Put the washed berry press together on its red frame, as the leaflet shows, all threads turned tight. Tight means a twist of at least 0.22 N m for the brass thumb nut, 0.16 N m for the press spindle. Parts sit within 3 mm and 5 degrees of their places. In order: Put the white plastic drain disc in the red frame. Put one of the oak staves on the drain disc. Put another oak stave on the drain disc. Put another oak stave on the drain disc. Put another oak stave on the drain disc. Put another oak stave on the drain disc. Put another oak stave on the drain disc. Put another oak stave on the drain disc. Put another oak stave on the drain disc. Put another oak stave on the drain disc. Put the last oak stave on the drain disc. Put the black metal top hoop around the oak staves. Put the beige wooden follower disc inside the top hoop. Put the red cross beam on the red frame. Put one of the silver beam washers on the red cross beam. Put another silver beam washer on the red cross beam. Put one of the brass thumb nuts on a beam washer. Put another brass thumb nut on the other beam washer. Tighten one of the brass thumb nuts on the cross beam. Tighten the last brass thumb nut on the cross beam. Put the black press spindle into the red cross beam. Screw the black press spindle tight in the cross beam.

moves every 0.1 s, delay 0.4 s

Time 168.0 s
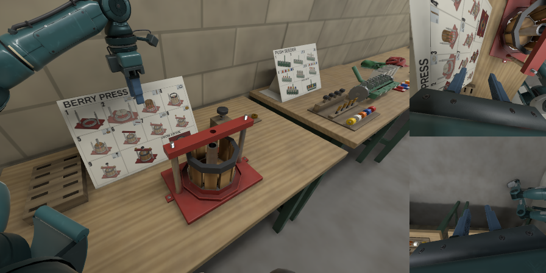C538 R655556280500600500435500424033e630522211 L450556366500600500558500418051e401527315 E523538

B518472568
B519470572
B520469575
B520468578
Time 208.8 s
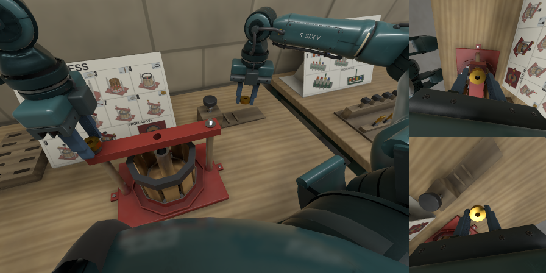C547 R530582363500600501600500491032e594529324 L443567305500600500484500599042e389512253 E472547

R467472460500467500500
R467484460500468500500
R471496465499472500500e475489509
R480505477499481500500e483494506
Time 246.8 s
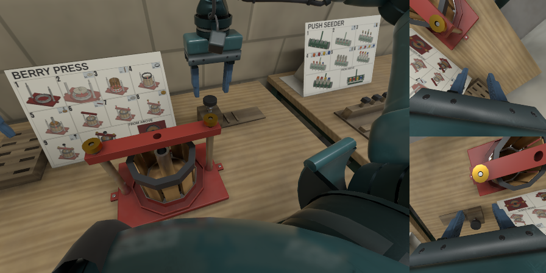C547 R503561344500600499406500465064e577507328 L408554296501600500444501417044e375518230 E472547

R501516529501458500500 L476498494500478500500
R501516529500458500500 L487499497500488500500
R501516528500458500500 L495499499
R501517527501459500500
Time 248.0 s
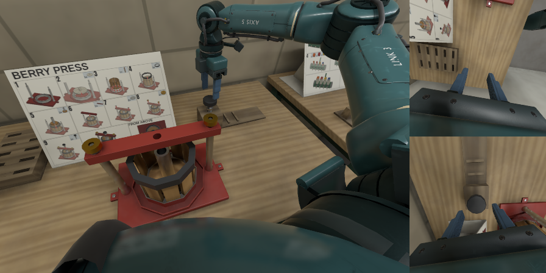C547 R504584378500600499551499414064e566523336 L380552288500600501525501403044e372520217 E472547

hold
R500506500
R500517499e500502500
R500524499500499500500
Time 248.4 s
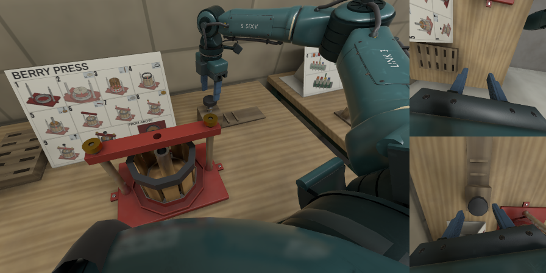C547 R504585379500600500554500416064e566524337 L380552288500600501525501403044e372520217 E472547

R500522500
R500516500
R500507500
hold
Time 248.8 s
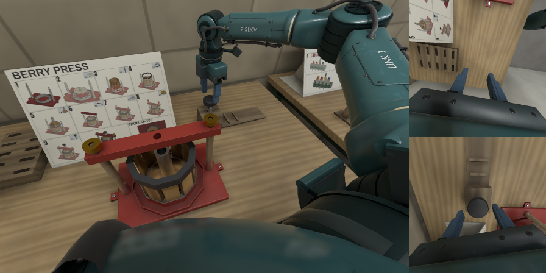C547 R504589379500600500554499416064e566525337 L380552288500600501525500403044e372520217 E472547

R500500500
hold
R500500500500500500474
hold
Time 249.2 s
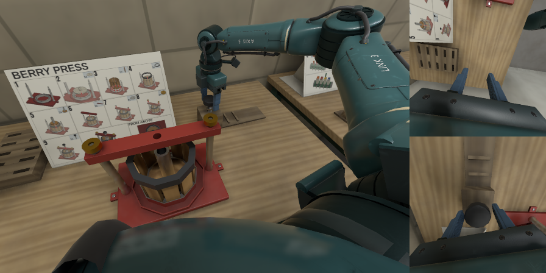C547 R504596379500600500555500417064e565527337 L380552288500600501525500403044e372520217 E472547

hold
hold
R500493500
R500482500
R499466500
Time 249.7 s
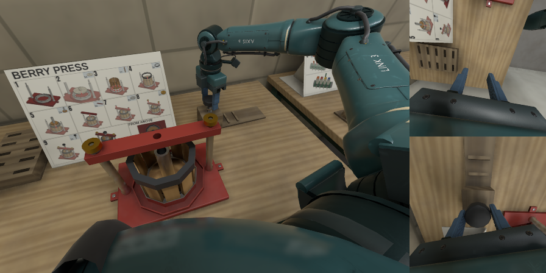C547 R504596379500600500555500417051e565527337 L380552288500600501525500403044e372520217 E472547

R500452499
R497446494500494500500
R490449483500484500500
R484456471500473500500
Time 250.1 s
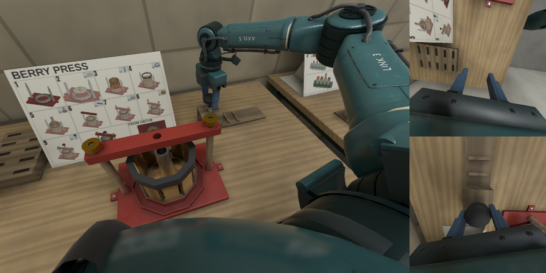C547 R504593379500600500555500417051e565526337 L380552288500600500525500403044e372520217 E472547

R480464463500464500500e496482496
R478469459500459500500e494483496
R477471457500458500500
R476470457499458500500
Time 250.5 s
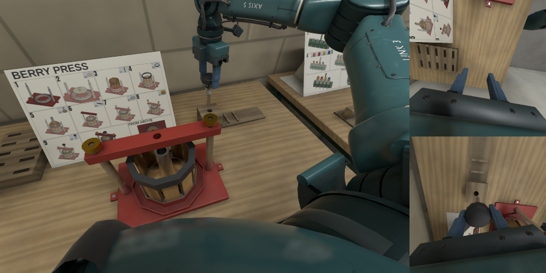C547 R502571375500600500564500424051e566518335 L380552288500600500525500403044e372520217 E472547

R476470457499458500500
R477471457500458500500
R477471457500459500500e480484496
R477472458500459500500e477485496
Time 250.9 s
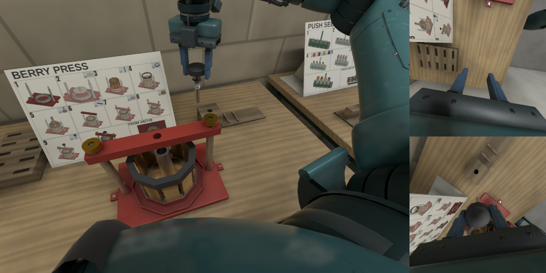C547 R492556357500600501596500474051e564511334 L380552288500600500525500403044e372520217 E472547

R476476457500458500500e475488496
R478487459500460500500e475493497
R479499462499463500500e477498499
R484509471499471500500
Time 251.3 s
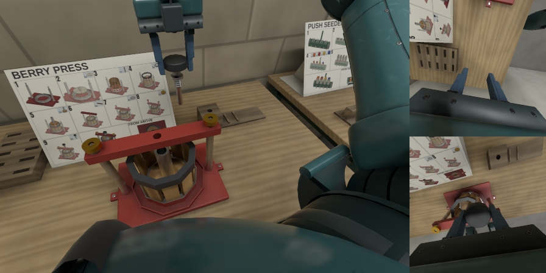C547 R482543338500600500593500537051e556505332 L380552288500600500525500403044e372520217 E472547

R491514483500483500500
R496512493500493500500
R499506498
hold
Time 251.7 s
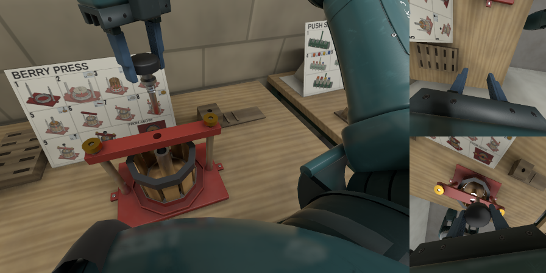C547 R472537320500600500554500584051e545502331 L380552288500600500525500403044e372520217 E472547

hold
hold
R506503498
R512506495
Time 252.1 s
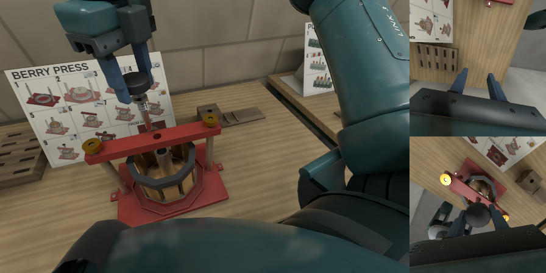C547 R470542315500600500539500592051e542504332 L380552288500600500525500403044e372520217 E472547

R509507496
R503507499
R500510500
R500514500
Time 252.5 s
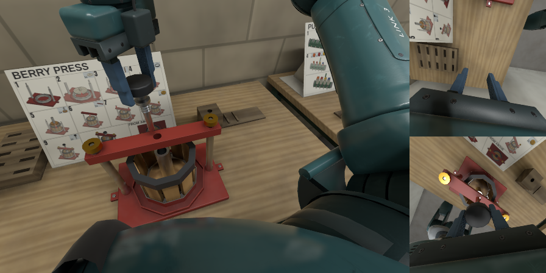C547 R472543314500600500540500592051e543504332 L380552288500600501525500403044e372520217 E472547

R500517500
R500519500
R500517500
R500514500
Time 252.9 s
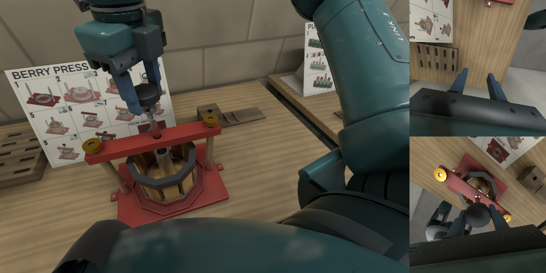C547 R473547314500600500540500592051e545506333 L380552288500600501525500403044e372520217 E472547

R500510500e501502501
R500507500e501500500
hold
hold
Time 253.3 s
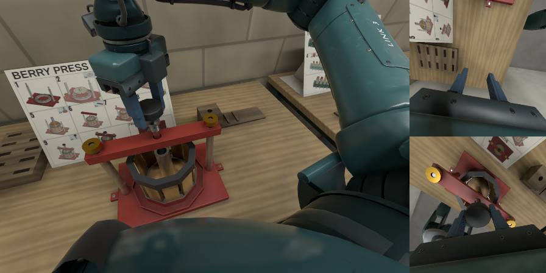C547 R473555314500600500540500592051e545510335 L380552288500600501525500403044e372520217 E472547

hold
R500500500
R500503500
R500505500500499500500
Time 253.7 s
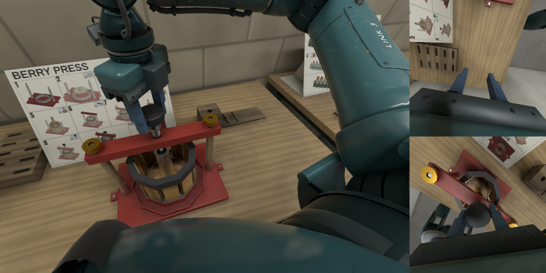C547 R473558314500600500540500592051e545511335 L380552288500600500525500403044e372520217 E472547

R500505500
R500504499
hold
R500499500
hold
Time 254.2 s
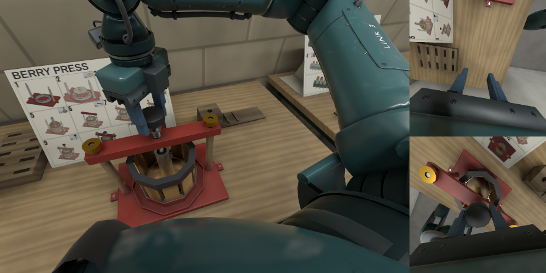C547 R473560314500600500539500592051e545512335 L380552288500600501525500403044e372520217 E472547

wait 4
R500500500500524500500
R500500500500547500500
R500500500500554500500e502488496
R500500500500554500500
R499500499500555500500
R499500500500555501500e502487494
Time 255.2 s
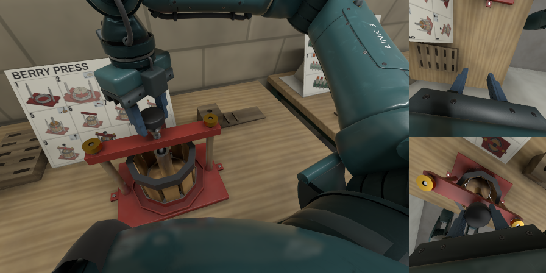C547 R473560314500600500561500579051e545511335 L380552288500600501525500403044e372520217 E472547

R499500500500555501500
R499500500500555501500
R499500500500555501500e502486493
R499500500500555501500
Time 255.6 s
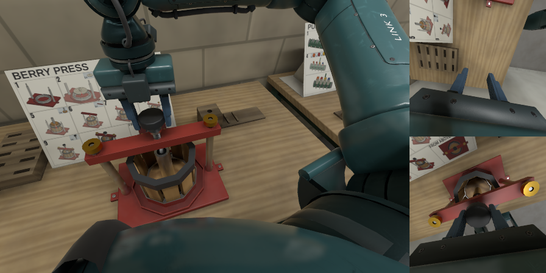C547 R473560314500600500600500507051e546507334 L380552288500600500525500403044e372520217 E472547

R499499500500555501500
R499499500500554501500e501485491
R499499500500554501500
R499499500500555501500
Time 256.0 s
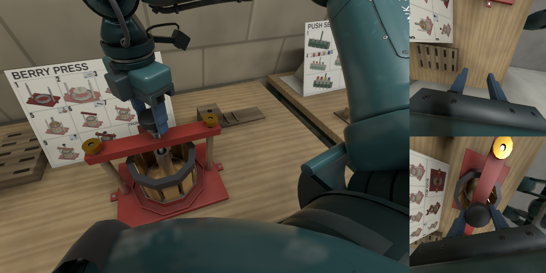C547 R473560314500600500572500430051e546501331 L380552288500600501525500403044e372520217 E472547

R499499500500555501500e499484489
R499499500500555500500
R499499500500555500500
R499499500500555500500e497483485
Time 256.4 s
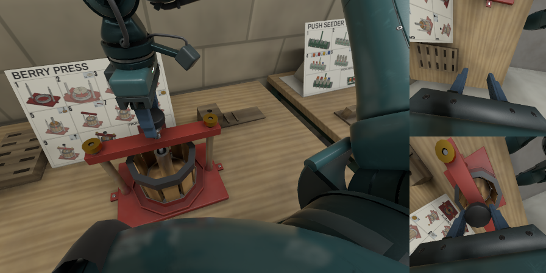C547 R473561314500600500496500400051e547495327 L380552288500600501525500403044e372520217 E472547

R499499500500555500500
R499499500500555500500
R500499500500554500500e495482482
R500499500500554500500
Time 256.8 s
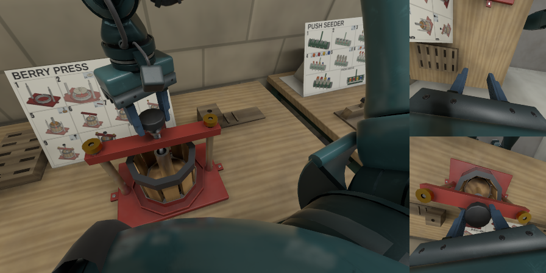C547 R473561314500600500422500437051e546488322 L380552288500600500525500403044e372520217 E472547

R500499500500555500500e497490488
R500499500500551500500e500499499
R500499500500531500500
R500499500500511500500
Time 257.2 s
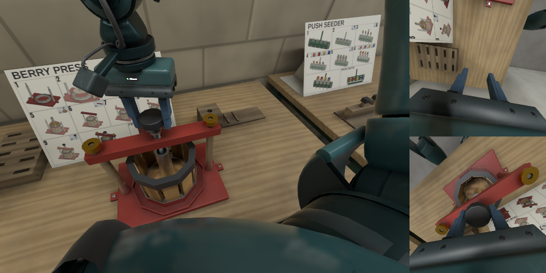C547 R473561314500600500401500516051e544481315 L380552288500600501525500403044e372520217 E472547

hold
hold
R500499500500499500510
R500499500500494500500
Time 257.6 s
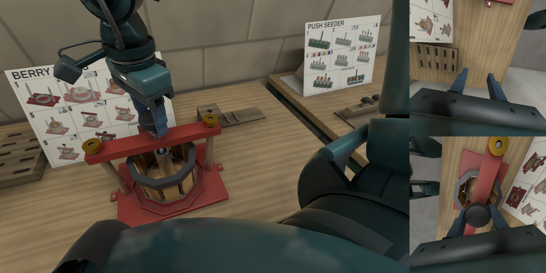C547 R473561314500600500427500568051e543478312 L380552288500600501525500403044e372520217 E472547

R500500500500475500500
R500501500500455500500
R500501500500447500500
R500500500500445500500
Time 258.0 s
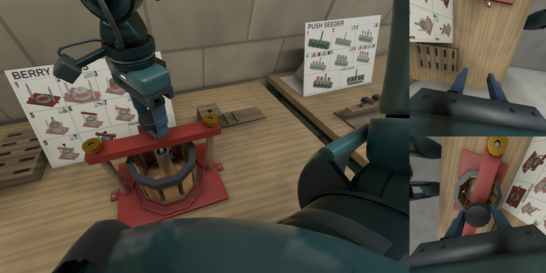C547 R473561314500600500426500568060e543478312 L380552288500600501525500403044e372520217 E472547

R500500500500445500500
R500500500500445500500
R500500500500445500500
R500500500500446500500e502514510
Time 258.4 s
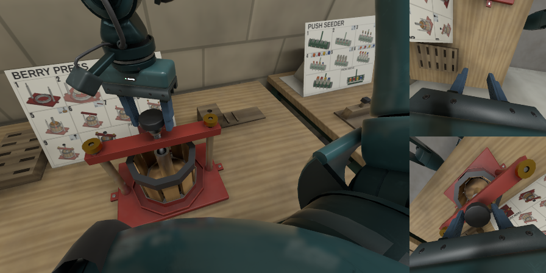C547 R473561314500600500400500507061e545484318 L380552288500600501525500403044e372520217 E472547

R500501500501446500500
R500500500501445500500
R500500499500445500500e501514509
R500500499500445500500
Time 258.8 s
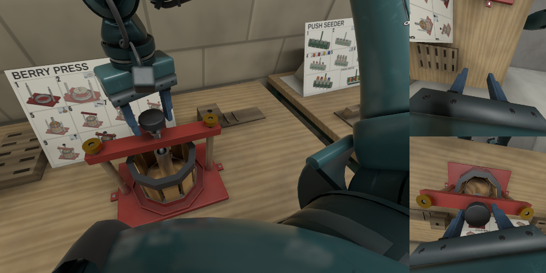C547 R473561314500600499429499430061e546492325 L380552288500600501525500403044e372520217 E472547

R500500500500445500500
R500501500500445500500e499512506
R500501500500445500500
R500500500500445500500
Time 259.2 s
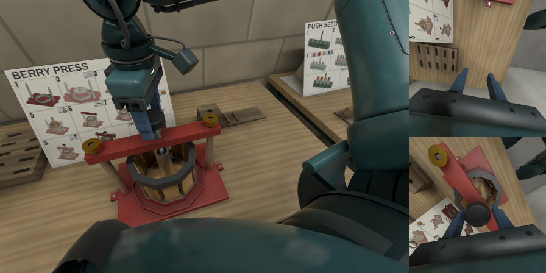C547 R473561314499600500505500400061e547498329 L380552288500600501525501403044e372520217 E472547

R501500500500445500500
R500500500501445500500e498510504
R500500500501445500500
R500500500500445499500
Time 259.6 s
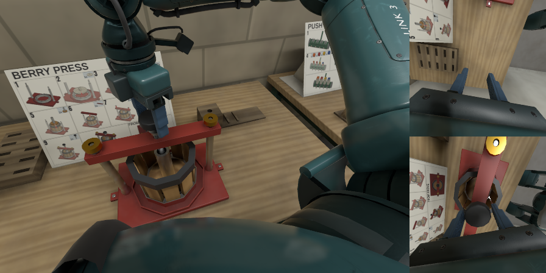C547 R473561314499600500579500438061e547504332 L380552288500600501525501403044e372520217 E472547

R500500500500445499500e498510504
R500500500500445500500
R500500500500445500500
R500501500500449500500e498507502
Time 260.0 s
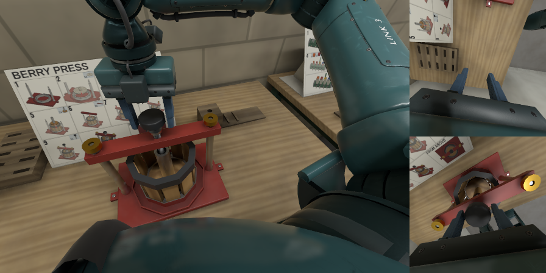C547 R473561314499600500598501518061e546509335 L380552288500600501525501403044e372520217 E472547

R500500500501469500500
R500500500501490500500
R500500500500498500500
hold
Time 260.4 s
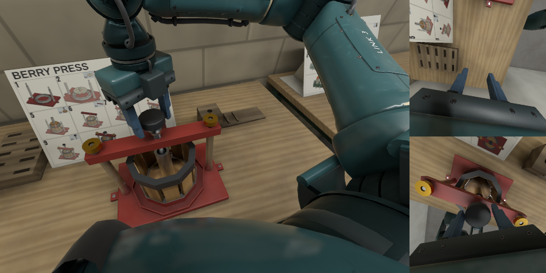C547 R473561314500600499552501585061e545515336 L380552288500600501525501403044e372520217 E472547

hold
R500500500500502500477
R500500500500506500500
R500500500500525500500
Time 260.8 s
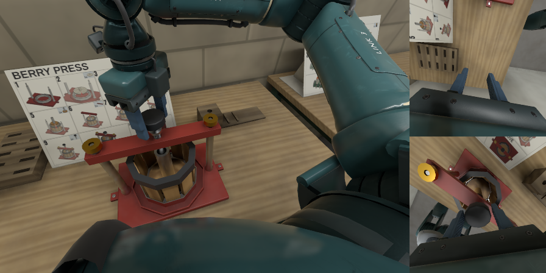C547 R473561314499600500535500593061e545515337 L380552288500600501525500403044e372520217 E472547

R500500500500544500500
R500500500500553500500
R500500499500555500500e502488496
R500500499499555500500
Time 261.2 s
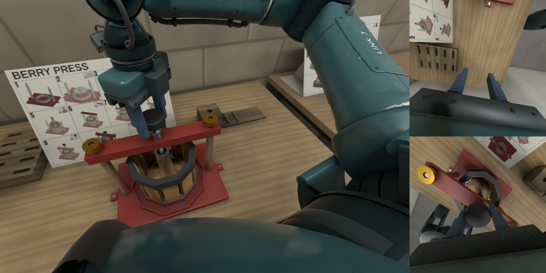C547 R473561314499600500544500590051e545515337 L380552288500600501525500403044e372520217 E472547

R500500499499554500500
R500500499500554501500e502488495
R500500499500555501500
R499500499500555501500
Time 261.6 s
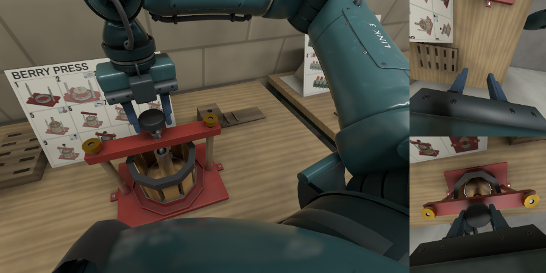C547 R473561314500600500595500530051e545511335 L380552288500600500525500403044e372520217 E472547

R499500499500554501500e501486494
R499500500500554501500
R499500500500555501500
R499500500500555501500e501486492
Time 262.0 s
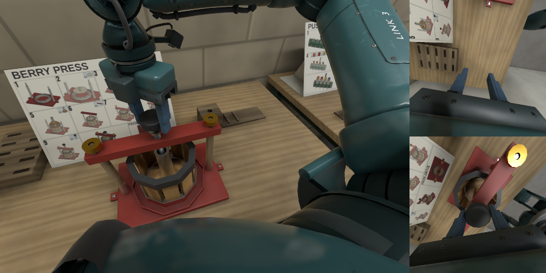C547 R473561314500600500586500449051e546506333 L380552288500600500525500403044e372520217 E472547

R499500500500555501500
R499500500500555500500
R499500500500554500500e499485491
R499500500500554500500
